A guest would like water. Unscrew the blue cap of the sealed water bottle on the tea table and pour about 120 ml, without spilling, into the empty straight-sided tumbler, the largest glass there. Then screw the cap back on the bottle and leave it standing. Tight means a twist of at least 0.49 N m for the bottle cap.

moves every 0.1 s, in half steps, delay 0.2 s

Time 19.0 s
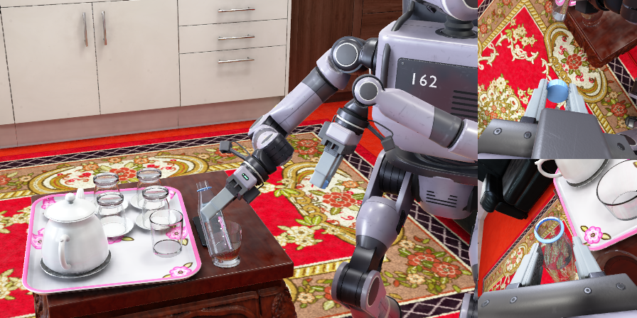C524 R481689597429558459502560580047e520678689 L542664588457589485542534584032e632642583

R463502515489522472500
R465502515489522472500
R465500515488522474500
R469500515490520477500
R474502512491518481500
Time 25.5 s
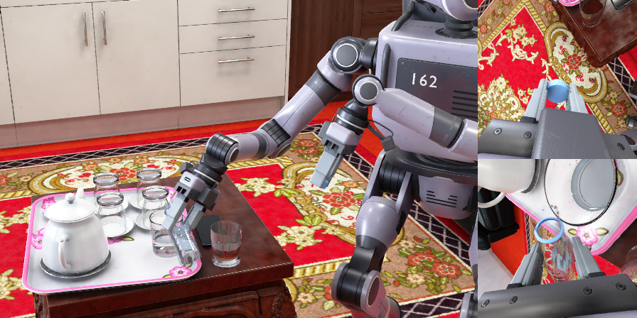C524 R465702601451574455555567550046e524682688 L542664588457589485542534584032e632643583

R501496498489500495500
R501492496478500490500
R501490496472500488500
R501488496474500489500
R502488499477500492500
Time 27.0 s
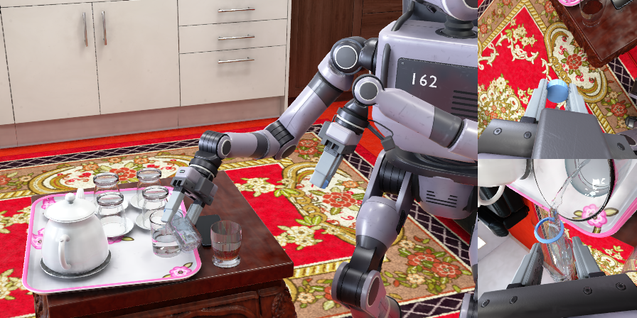C524 R466698600460564434564571530046e528685693 L542664588457589485542534584032e632642583

R499510502518500509500
R500508500515500506500
hold
R500500500502500501500
hold
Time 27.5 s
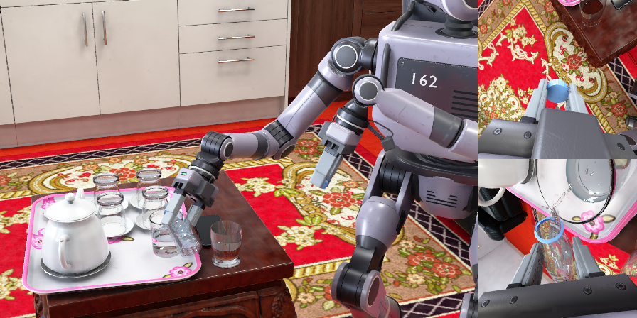C524 R465700600457568440561570536046e527684692 L542664588457589485542534584032e632643583

hold
hold
hold
hold
hold
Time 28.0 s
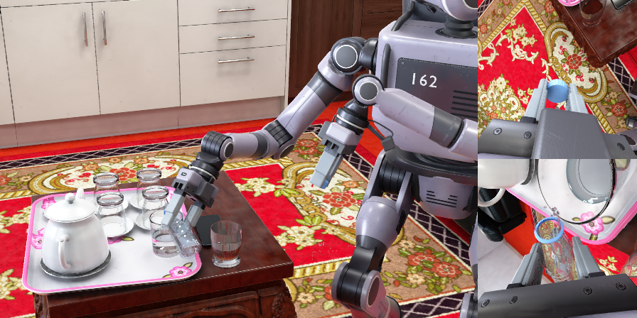C524 R465700600457568441561570537046e526684692 L542664588457589485542534584032e632643583

hold
hold
hold
hold
hold
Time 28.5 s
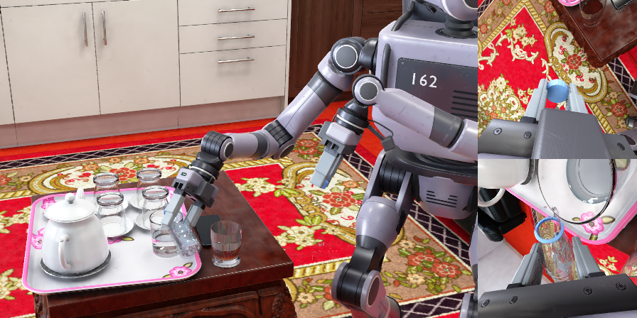C524 R465700600457568441561570537046e526684692 L542664588457589485542534584032e632643583

hold
hold
hold
hold
hold
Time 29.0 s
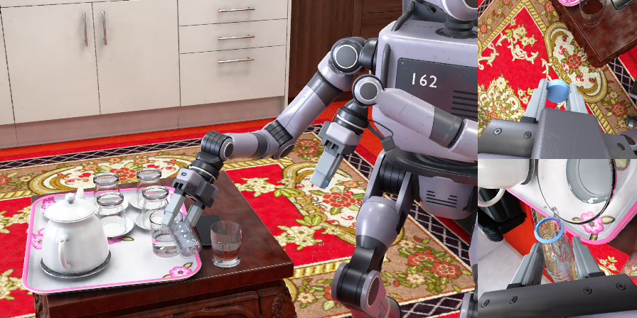C524 R465700600457568441561570537046e526684692 L542664588457589485542534584032e632643583

hold
hold
hold
hold
hold
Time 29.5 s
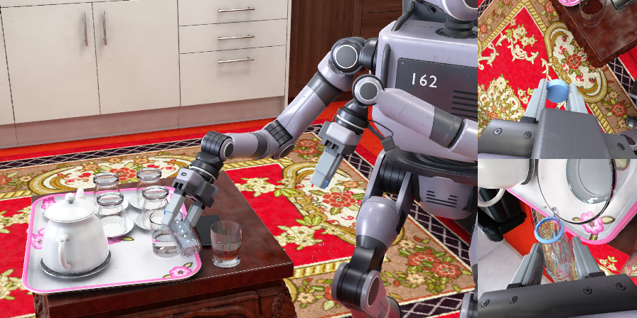C524 R465700600457568441561570537046e526684692 L542664588457589485542534584032e632643583

hold
hold
hold
hold
hold
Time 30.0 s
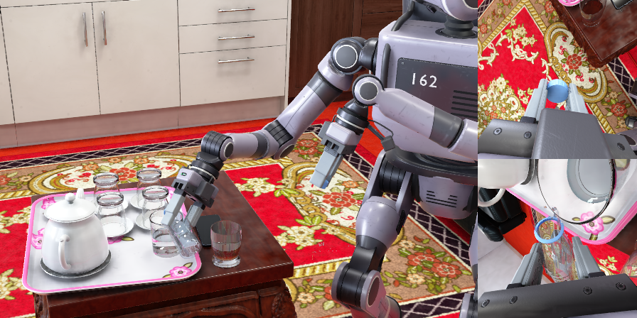C524 R465700600457568441561570537046e526684692 L542664588457589485542534584032e632643583

hold
hold
hold
R500504500509500505500
R499508502518500509500
